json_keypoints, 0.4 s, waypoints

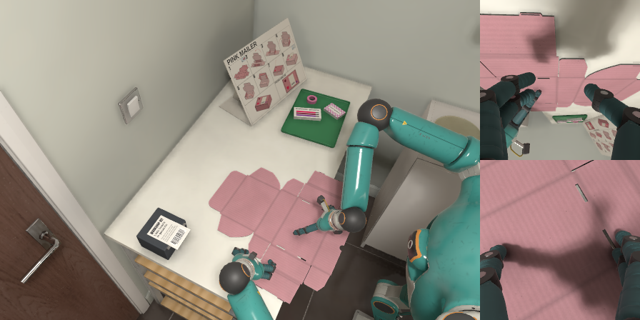R 441 -57 820, 42 -28 -86, -49 -87 4, 126, tips 0 -76 145, 12 74 147, -12 74 146. L 548 182 884, 0 -59 -81, 100 -7 5, 59, tips 0 39 145, 12 -37 146, -12 -39 147. Base. Camera 405 569 1880, 28 -55 -78, -89 -46 0
{"right": {"points": [389.7, -22.9, 923.1, 476.5, 6.9, 816.8, 404.6, -120.1, 822.8], "thumb": [0.0, -75.9, 145.0], "index": [11.5, 74.0, 146.6], "middle": [-11.5, 73.7, 146.5]}, "left": {"points": [547.2, 252.4, 981.1, 587.2, 179.1, 886.2, 508.0, 184.4, 882.1], "thumb": [0.0, 38.5, 145.2], "index": [11.5, -37.3, 146.3], "middle": [-11.5, -38.7, 146.9]}, "base": [0.0, 0.0, 0.000]}

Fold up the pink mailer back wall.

{"right": {"points": [368.8, -23.0, 908.0, 472.7, 7.2, 818.5, 401.6, -120.2, 812.1], "thumb": [0.0, -74.6, 145.6], "index": [11.5, 74.2, 146.2], "middle": [-11.5, 73.3, 146.6]}, "left": {"points": [556.4, 279.3, 966.3, 590.0, 198.0, 875.5, 518.1, 177.0, 902.6], "thumb": [0.0, 38.8, 145.2], "index": [11.5, -37.9, 146.3], "middle": [-11.5, -38.6, 146.8]}, "base": [0.0, -0.1, 0.000]}
